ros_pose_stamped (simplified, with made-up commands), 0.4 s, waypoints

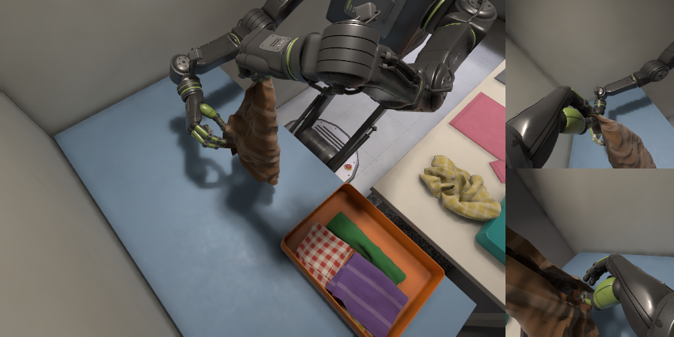R 641 11 227, -35 86 -38, 91 40 8, 17, tips 15 31 124, 24 63 125, 6 63 125, -10 40 65, -22 39 59. L 586 59 446, -9 -30 -95, -20 94 -27, 0, tips 15 -41 125, 25 -50 126, 7 -48 125, -10 -43 56, -22 -42 51. Base. Camera 874 347 830, -34 -32 -88, -76 65 5
right_pose: {position: {x: 0.6406, y: 0.0112, z: 0.2274}, orientation: {x: -0.434, y: -0.707, z: -0.331, w: 0.449}}
right_gripper: {position: 0.0170}
right_thumb: {thumb_x: 0.0148, thumb_y: 0.0311, thumb_z: 0.1245}
right_index: {index_x: 0.0240, index_y: 0.0632, index_z: 0.1255}
right_middle: {middle_x: 0.0061, middle_y: 0.0631, middle_z: 0.1251}
right_ring: {ring_x: -0.0097, ring_y: 0.0403, ring_z: 0.0651}
right_little: {little_x: -0.0217, little_y: 0.0391, little_z: 0.0591}
left_pose: {position: {x: 0.5856, y: 0.0593, z: 0.4460}, orientation: {x: 0.091, y: -0.984, z: 0.145, w: 0.058}}
left_gripper: {position: 0.0000}
left_thumb: {thumb_x: 0.0155, thumb_y: -0.0413, thumb_z: 0.1249}
left_index: {index_x: 0.0246, index_y: -0.0497, index_z: 0.1255}
left_middle: {middle_x: 0.0067, middle_y: -0.0480, middle_z: 0.1250}
left_ring: {ring_x: -0.0104, ring_y: -0.0432, ring_z: 0.0561}
left_little: {little_x: -0.0219, little_y: -0.0418, little_z: 0.0507}
base: {forward: 0.0000, left: 0.0000, turn_left: 0.000}

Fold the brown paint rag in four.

right_pose: {position: {x: 0.6477, y: 0.0131, z: 0.2167}, orientation: {x: -0.434, y: -0.707, z: -0.331, w: 0.449}}
right_gripper: {position: 0.0192}
right_thumb: {thumb_x: 0.0153, thumb_y: 0.0302, thumb_z: 0.1241}
right_index: {index_x: 0.0241, index_y: 0.0641, index_z: 0.1258}
right_middle: {middle_x: 0.0060, middle_y: 0.0641, middle_z: 0.1255}
right_ring: {ring_x: -0.0097, ring_y: 0.0403, ring_z: 0.0656}
right_little: {little_x: -0.0215, little_y: 0.0391, little_z: 0.0596}
left_pose: {position: {x: 0.5855, y: 0.0594, z: 0.4461}, orientation: {x: 0.091, y: -0.984, z: 0.145, w: 0.058}}
left_thumb: {thumb_x: 0.0178, thumb_y: -0.0694, thumb_z: 0.1118}
left_index: {index_x: 0.0198, index_y: -0.0365, index_z: 0.1197}
left_middle: {middle_x: 0.0041, middle_y: -0.0351, middle_z: 0.1178}
left_ring: {ring_x: -0.0101, ring_y: -0.0430, ring_z: 0.0560}
left_little: {little_x: -0.0214, little_y: -0.0415, little_z: 0.0509}
base: {forward: 0.0002, left: 0.0000, turn_left: 0.000}
